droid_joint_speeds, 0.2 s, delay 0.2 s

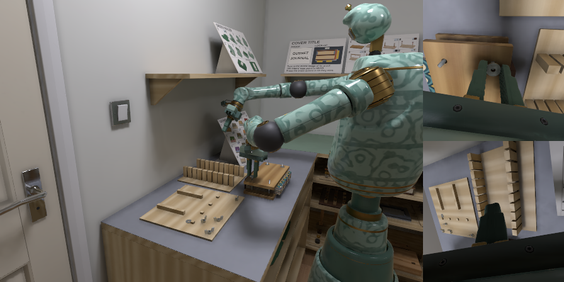R joints 88 9 -90 42 -92 68 3, 660 -28 230, 23 50 -84, 14 -87 -48, 0. L joints 62 34 -79 101 95 -104 1, 429 143 91, 1 -1 -100, 99 -13 1, 20. Torso joints 407. Base. Camera 42 1115 507, 50 -83 -25, -85 -52 0

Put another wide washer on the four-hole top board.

[0.00, -0.01, 0.00, -0.02, 0.00, 0.01, -0.01, 1.00, 0.00, -0.01, 0.00, -0.02, -0.01, 0.01, -0.02, 0.88, 0.000, 0.000, 0.000, 0.00]
